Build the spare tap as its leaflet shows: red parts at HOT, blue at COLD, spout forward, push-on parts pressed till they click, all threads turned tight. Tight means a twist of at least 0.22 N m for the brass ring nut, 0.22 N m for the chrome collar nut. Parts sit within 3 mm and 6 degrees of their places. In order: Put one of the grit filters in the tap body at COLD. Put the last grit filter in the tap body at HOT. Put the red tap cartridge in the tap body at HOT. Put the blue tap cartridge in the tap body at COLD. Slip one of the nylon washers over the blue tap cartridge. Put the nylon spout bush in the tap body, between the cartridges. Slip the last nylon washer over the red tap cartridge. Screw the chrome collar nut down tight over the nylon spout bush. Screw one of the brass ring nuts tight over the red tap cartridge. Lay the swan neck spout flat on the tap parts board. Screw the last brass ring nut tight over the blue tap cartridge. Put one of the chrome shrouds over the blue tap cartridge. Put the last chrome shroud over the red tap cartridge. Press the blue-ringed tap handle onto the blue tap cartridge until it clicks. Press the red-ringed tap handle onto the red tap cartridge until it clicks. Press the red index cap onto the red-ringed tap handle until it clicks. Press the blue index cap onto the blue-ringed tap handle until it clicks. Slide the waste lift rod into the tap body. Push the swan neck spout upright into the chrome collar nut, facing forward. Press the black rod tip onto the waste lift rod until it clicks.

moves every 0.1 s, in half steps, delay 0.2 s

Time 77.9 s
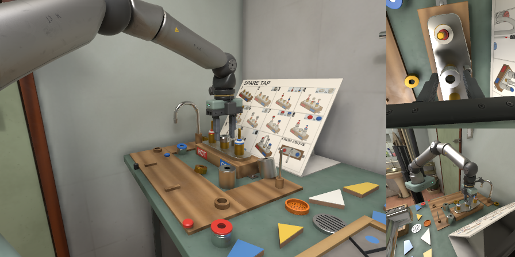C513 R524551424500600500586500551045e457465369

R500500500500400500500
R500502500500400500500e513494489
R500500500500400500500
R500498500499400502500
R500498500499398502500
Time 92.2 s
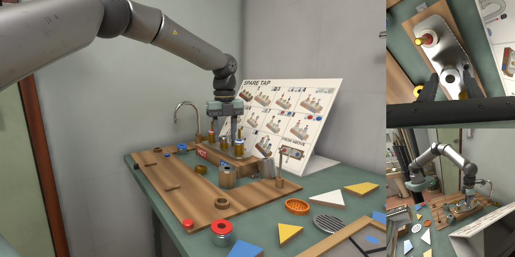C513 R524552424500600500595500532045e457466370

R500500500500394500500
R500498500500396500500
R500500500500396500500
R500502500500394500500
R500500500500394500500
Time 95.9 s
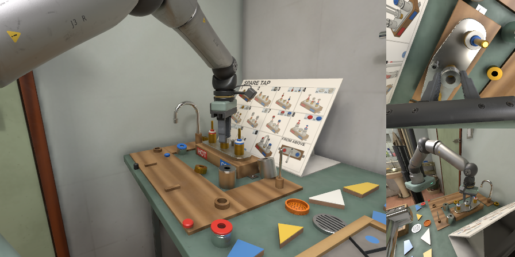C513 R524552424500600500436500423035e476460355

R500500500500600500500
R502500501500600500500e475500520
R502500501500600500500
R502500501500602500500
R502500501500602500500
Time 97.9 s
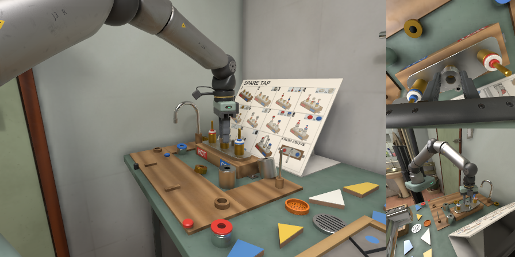C513 R523552424500600500491500600035e463462365

R503500499500530500500
R503500499500524500500
R503500499500516500500
R503500499500512500500
R503500499500510500500
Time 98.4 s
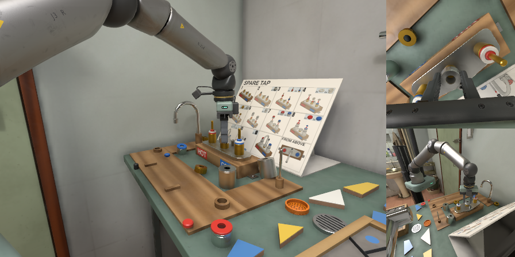C513 R523552424500600500512500599035e461462366

R503500499500510500500
R503500499500514500500
R503500499500522500500
R503500499500530500500
R503500499500526500500
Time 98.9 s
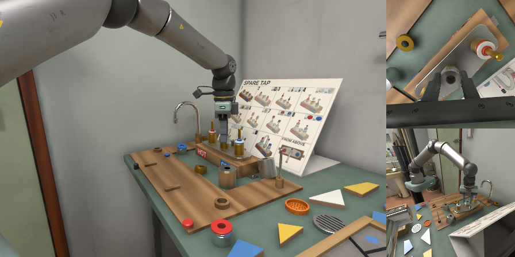C513 R523552424500600500526500597035e461463366

R500500500500490500500
hold
hold
hold
hold
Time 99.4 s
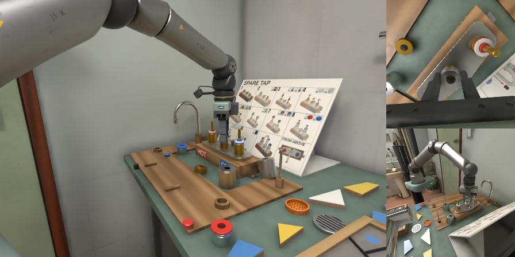C513 R523552424500600500529500596035e461463366

R500500500500504500500
R500500500500510500500
R500500500500512500500
hold
hold
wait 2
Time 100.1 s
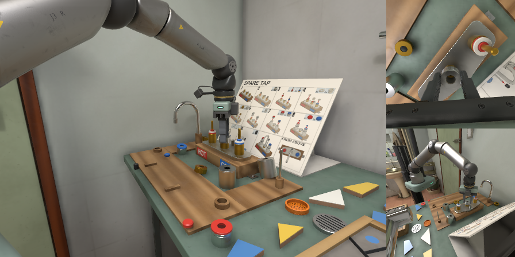C513 R523552424500600500533500595035e461463366

hold
R499500502
hold
hold
R499500502500502500510
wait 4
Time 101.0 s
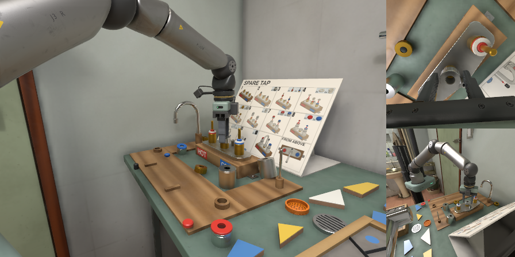C513 R523552425500600500533500594045e461463367

hold
R499476497
R495454493501498503500
R471454467501482510500
R445474440499462518500
R433504428498452524500
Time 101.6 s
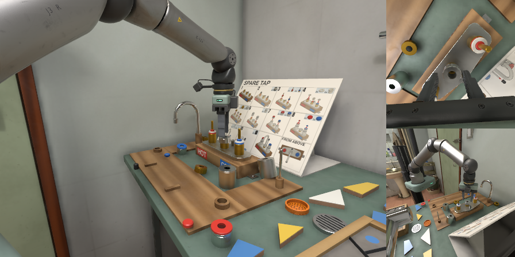C513 R522546423498600500531500595045e460460365

R436538430494450526506
R451564446490452524500
R466574466492458521500
R482562483495474513500
R492538493497490505500
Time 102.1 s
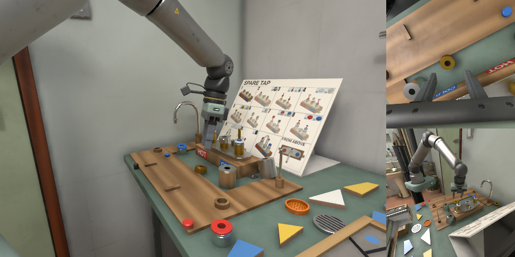C513 R506554406479597491486507599051e460451358

R497516498
hold
R500500500
hold
R500504500
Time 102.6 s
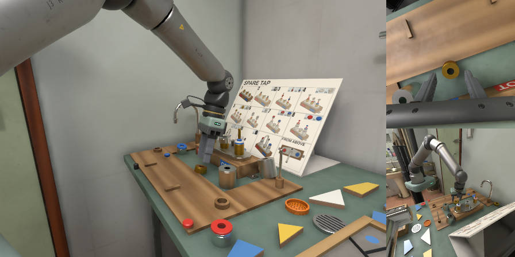C513 R505561405475596487478508597051e463456360

R495520497
R490536494
R490538494
R493528496
R495514497
R498504499
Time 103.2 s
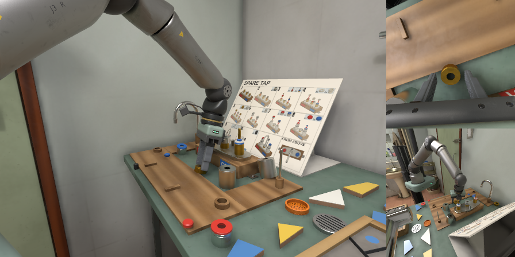C513 R503568404475596487478508597051e464458361

hold
R502500501500500500475
hold
R500500500
hold
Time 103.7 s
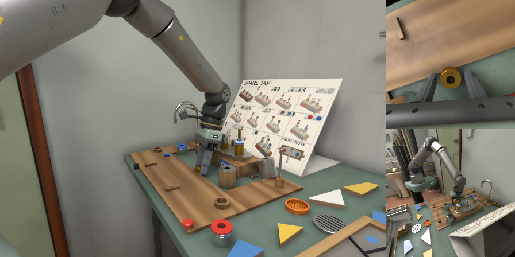C513 R502569403475596487478508597038e464458362

R500498500
R502488501
R502476501
R503474502
R503480502
R502488501
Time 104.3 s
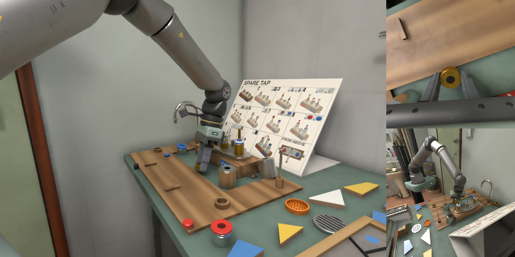C513 R503567403475596487478508597036e464457361

hold
hold
hold
R499476502500498500500
R501450503501494498500
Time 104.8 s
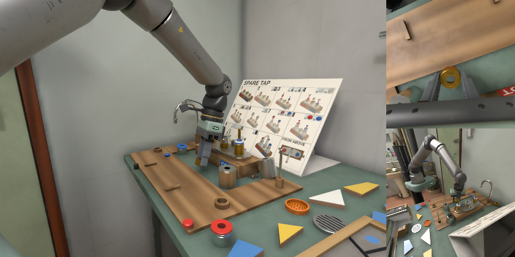C513 R503564404475596487478508597036e463456360

R502428508504484493500
R506416517506472490500
R509412533509468489500
R514420548509468489500
R519436562511466490500e490504508
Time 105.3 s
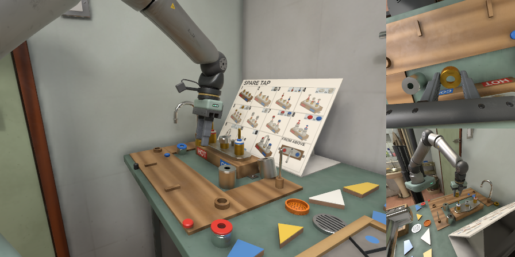C513 R504547407483598487464506593036e459449357

R524452574511466490500
R526470582512468491500
R528484586512468491500
R528500583512470491500
R523514576510476494500
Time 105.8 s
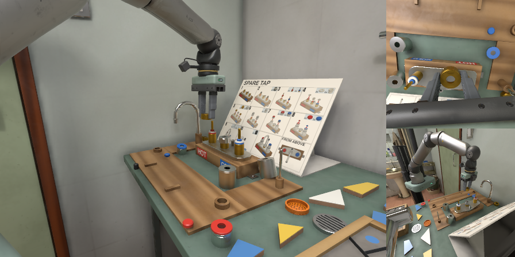C513 R510532426495600494437501577036e458451359

R516522551508486498500
R510524527
R501512510
hold
hold
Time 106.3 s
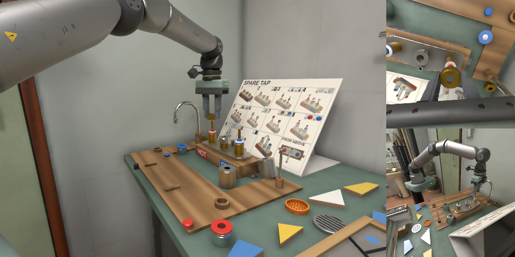C513 R515536441499600500426499567036e464467367

hold
R500510500
R501524498498500499500
R500542500
R500550500
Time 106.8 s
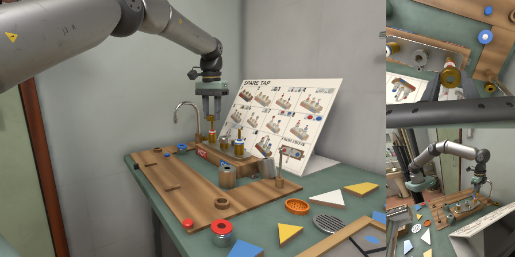C513 R515538441499600500426499567036e464467367

R500540500
R500524500
R500516500
R500516500
R500520500
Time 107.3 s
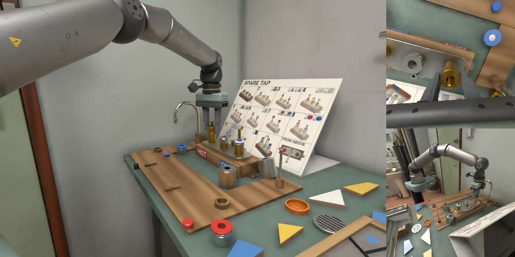C513 R515547441500600500426500567036e464470368

R500524500
hold
hold
R500514500
R500508500
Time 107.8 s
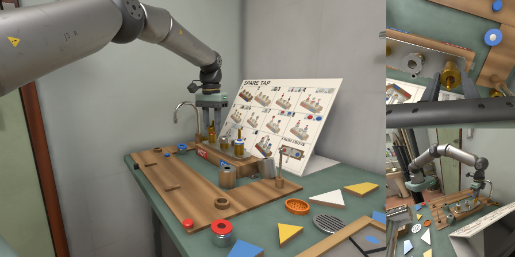C513 R515547441501600500426501567036e464470369

R500506500
hold
hold
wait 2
R498506499
hold
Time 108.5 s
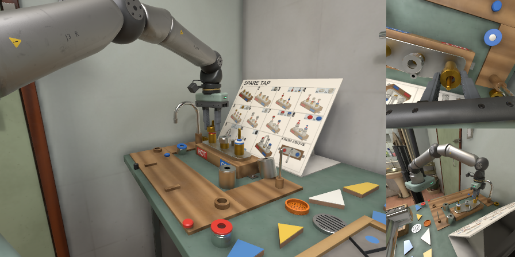C513 R515547441500600500426500567036e464470368

R501506498
hold
R503506499
hold
R502506501
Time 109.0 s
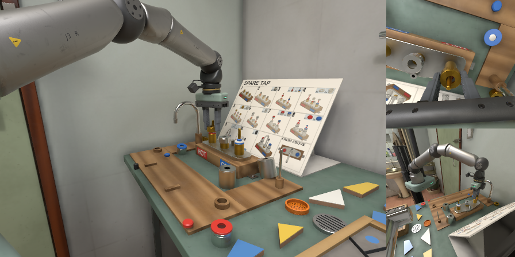C513 R515547441500600500426500567036e464470368

hold
R499506502
hold
R497506501
R498506499
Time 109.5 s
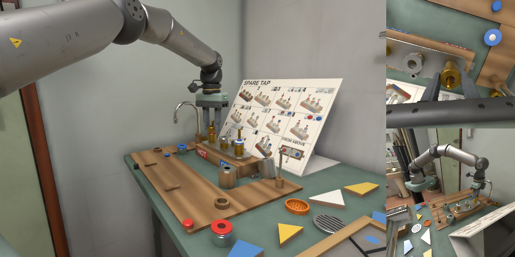C513 R515547441500600500426500567036e464470369

R499506497
hold
hold
R501506498
hold
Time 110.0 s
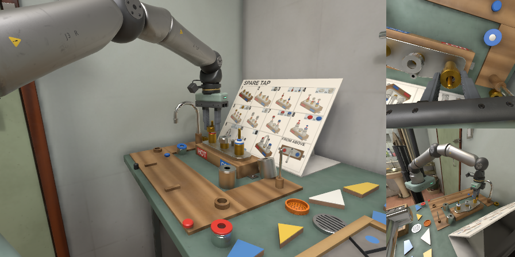C513 R515547441500600500426500567036e464469368

R500506500
hold
hold
hold
R500498500
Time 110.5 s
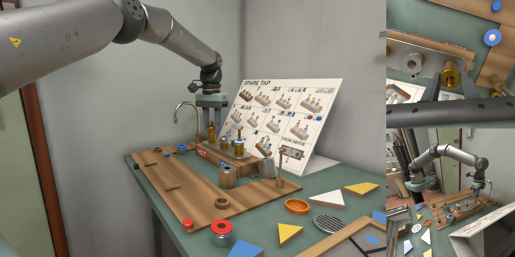C513 R515547441500600500426500567036e464470368

R501492498
hold
R500496500
hold
hold
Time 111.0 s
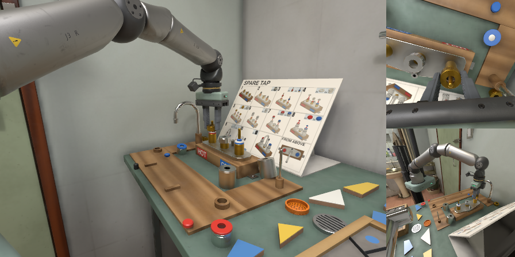C513 R515546441500600500426500567036e464469368

R500506500
R500512500
R500514500
R500512500
R500510500
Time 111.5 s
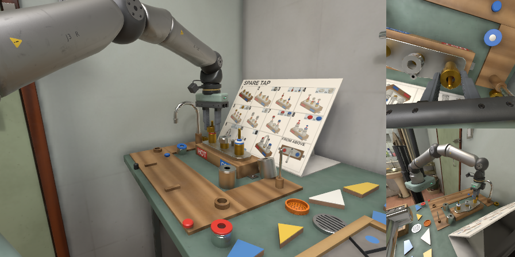C513 R515548441500600500426500567036e464470368

R500510500
hold
hold
R500504500502542501500
R500504500500584500500
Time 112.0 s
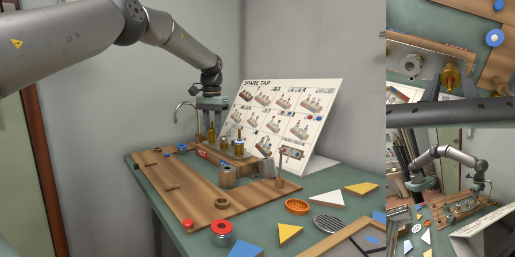C513 R515550441500600500426500567036e465471369

R500504500500598500500
R500504500500600500500
R500504500500600500500
R500504500500600500500
R500504500500600500500
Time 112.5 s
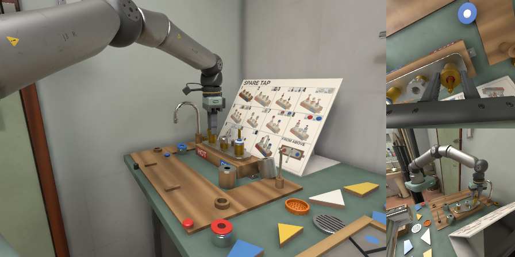C513 R515550441500600500495500600036e462471370

R500504500500600500500
R500504500500600500500
R500504500500598500500
R500504500500600500500
R499504502500600500500
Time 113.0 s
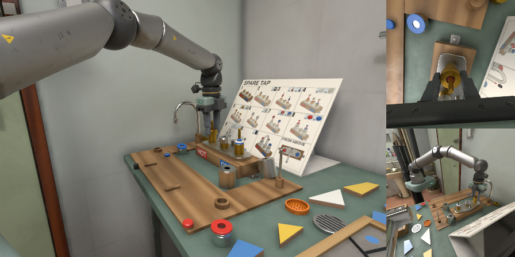C513 R515550441500600500578500563036e459472372

R499504502500600500500e481512512
R500504500500594500500
R500504500500574500500
R500504500500550500510
R499504502500526500509
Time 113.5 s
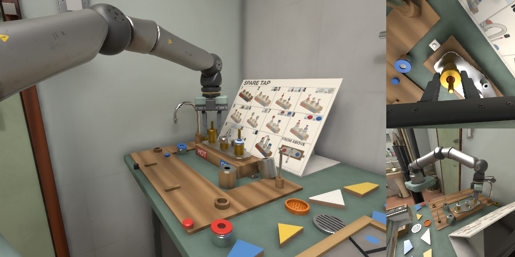C513 R515550441500600500597500478036e455474375

hold
hold
hold
R500496500
R500492500500492500500
R500494500500456500500
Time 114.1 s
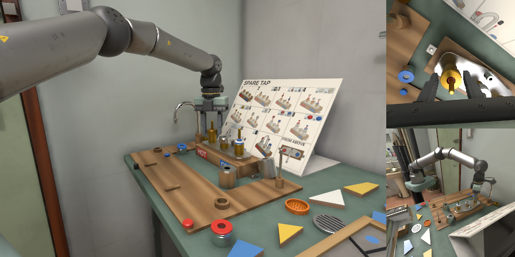C513 R515550441500600500592500462045e454475375

R500498500499420502500
R503500499500402500500
R503500499500398500500
R498500499500400500500
R500502500500400500500
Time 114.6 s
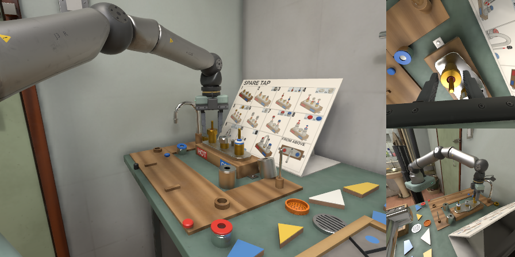C513 R515549441500600500599500513045e456474374

R500500500500398500500
R500500500500398500500
R500500500500400500500
R500500500500400500500
R500500500500400500500
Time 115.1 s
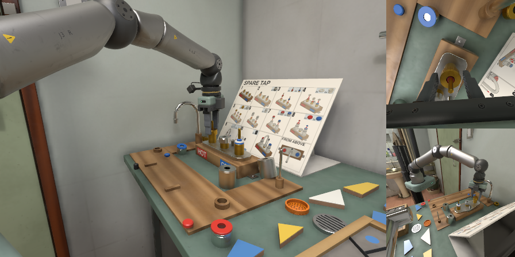C513 R515550441500600500536500593045e460471371

R500500500500400500500
R500500500500398500500e509500496
R500498500500398500500
R500500500500400500500
R501500498500400500500
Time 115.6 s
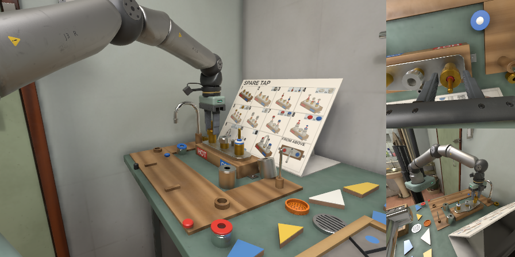C513 R515550441500600500451500587045e463470369

R500500500500398500500
R499500502500398500500
R500502500500400500500
R500502500500400500500
R500500500500400500500
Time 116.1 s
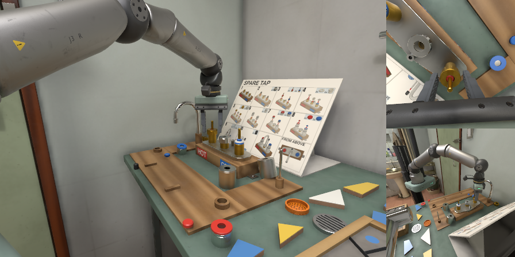C513 R515549441500600500400500499045e468470366

R500500500500400500500
R500500500500398500500
R500500500500398500500
R500500500500400500500
R501500498500400500500
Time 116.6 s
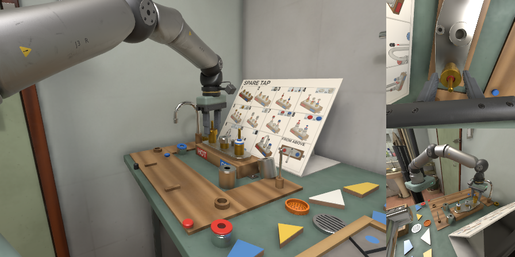C513 R515549441500600500437500422045e471470365

R500500500500400500500
R500500500500398500500
R500500500502398501500
R500500500502404501500
R500500500500426500500
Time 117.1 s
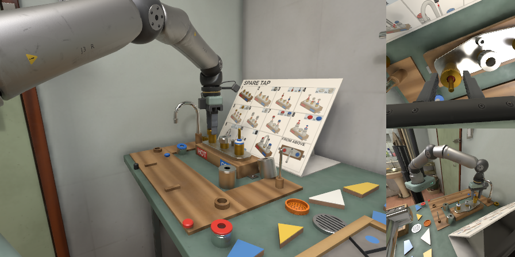C513 R515550441500600500538500408045e476471362

R500500500500450500487
R500500500500476500500
R500500500500494500500
hold
R500500500500500500495
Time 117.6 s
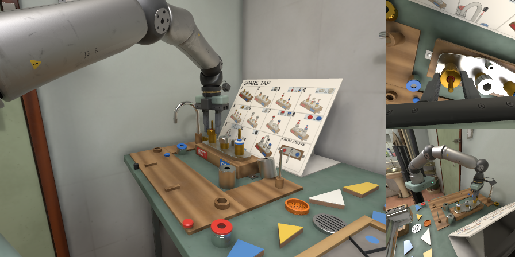C513 R515549441500600500578500438036e477472361

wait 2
R500500500500546500500
R500502500500592500500
R498502499500606500500
R498502499500608500500
R500502500500608500500
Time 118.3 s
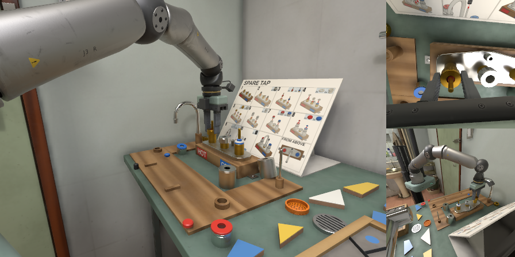C513 R515549441500600500544500410036e475471362

R500502500500608500500
R500502500500608500500
R500502500500606500500
R499502502500606500500
R499502502500608500500e478500515
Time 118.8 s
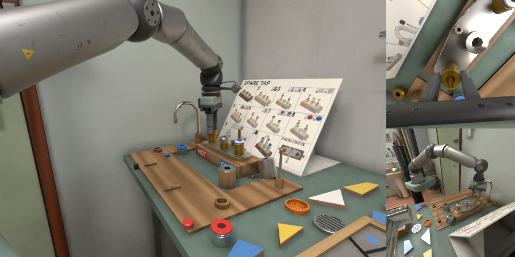C513 R515549441500600500453500412036e472470364

R499502502500608500500
R499502502500608500500
R499502502499608502500
R500502500499606502500
R499502502500606500500
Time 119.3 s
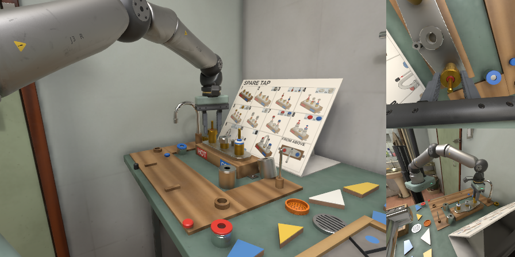C513 R515550441500600500400500495036e467469367

R499502502500608500500
R500502500500608500500
R500502500500608500500
R500502500500608500500
R500502500500608500500
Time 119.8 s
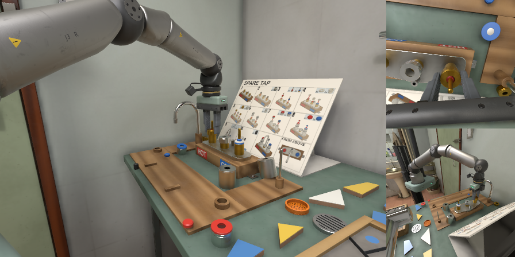C513 R515550441500600500445500584036e463470369

R500502500500606500500
R500502500500606500500
R500502500500608500500
R500502500500608500500
R500502500500608500500
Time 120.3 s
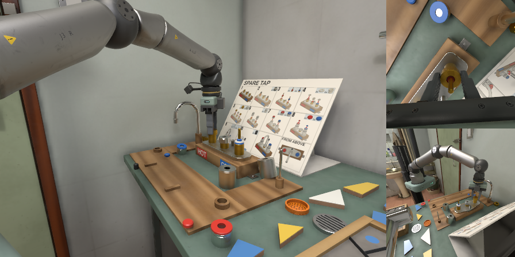C513 R515550441500600500553500585036e459472372

R500502500500608500500
R500502500500608500500
R500502500500604500500
R500502500500586500500
R500502500500564500510
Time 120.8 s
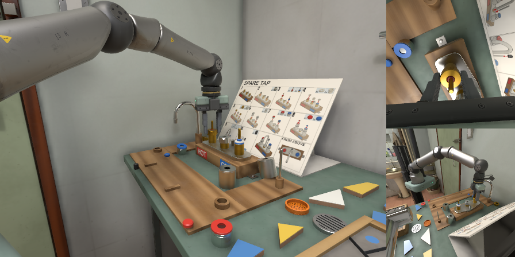C513 R515550441500600500600500508036e456474374

R500502500500536500509
hold
hold
R500498500500492500500
R500498500500456500500e500500500
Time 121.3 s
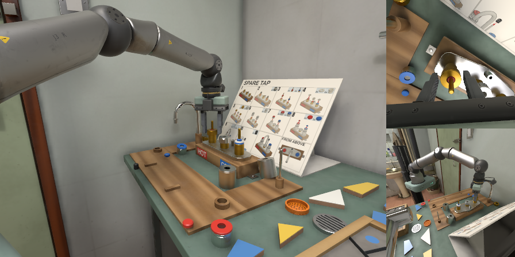C513 R515550441500600500591500458045e455475375

R500498500500418500500
R500500500500402500500
R500500500500398500500
R500500500500398500500
R500500500500398500500
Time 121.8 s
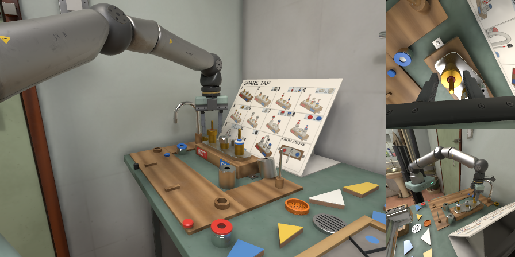C513 R515550441500600500598500519045e456474374

R501500498500400500500
R500500500500400500500
R499500502500398500500
R500500500500398500500
R500500500499398502500
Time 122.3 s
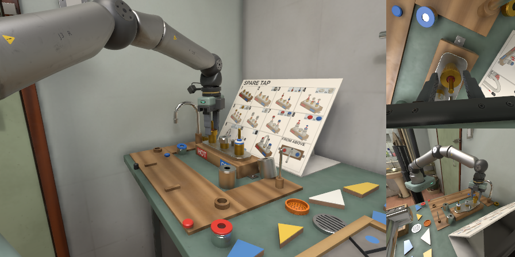C513 R515550441500600500548500588045e459472372

R500500500500398500500
R500500500500400500500
R498500499500400500500
R500500500500398500500
R500500500500398500500e509498496
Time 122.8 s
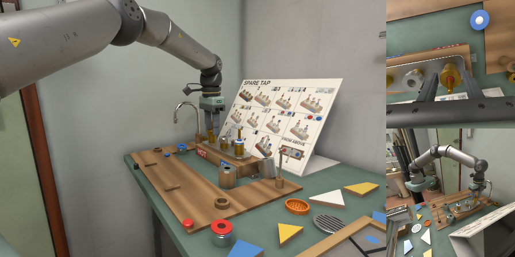C513 R515550441500600500453500588045e463471369

R502500501500398500500
R500502500500398500500
R501500498500398500500
R500500500500400500500
R500500500500400500500
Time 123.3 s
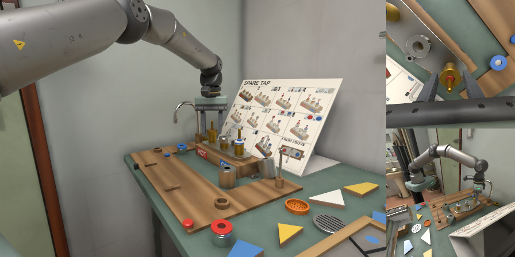C513 R515550441500600500400500500045e468470367

R500500500500398500500
R500500500500398500500
R500500500500398500500
R500500500500400500500
R500500500500400500500
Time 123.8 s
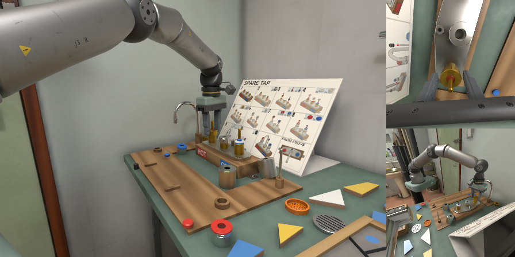C513 R515550441500600500436500423045e471470365

R500500500500398500500
R500500500500398500500
R500500500500398500500
R500500500502402501500
R498500499502424501500
